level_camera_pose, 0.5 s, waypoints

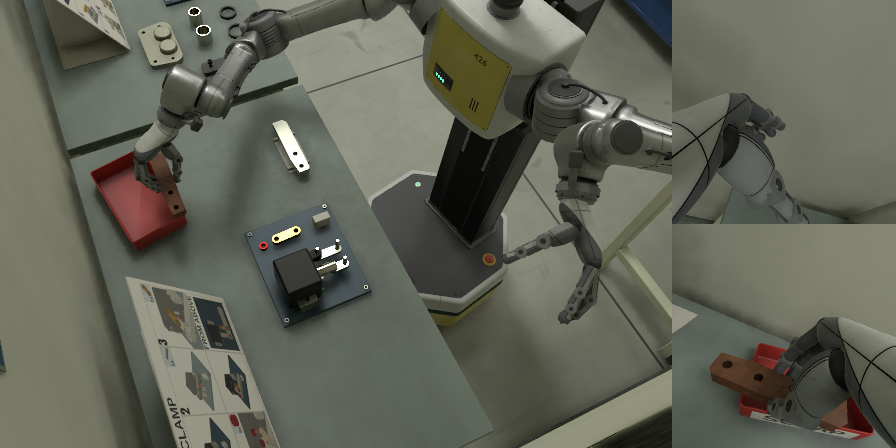R -361 1149 743, 14 95 -27, -91 1 -42, 30, tips 15 27 134, 25 73 136, 6 74 136, -12 74 131. L 337 841 361, -71 45 -55, -66 -15 73, 104, tips 9 10 133, 25 -112 135, 6 -113 135, -11 -113 131. Base. Camera 1282, 2 87 49, 100 -3 0
R410787436514595473409501458030t500500500i500500500m500500500r500500500 L584710340429545445434485573104t500500500i500500500m500500500r500500500 B500500500

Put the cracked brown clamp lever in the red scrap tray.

R387794442513595472409500458016t503538485i497477492m499488496r500495499 B499500500
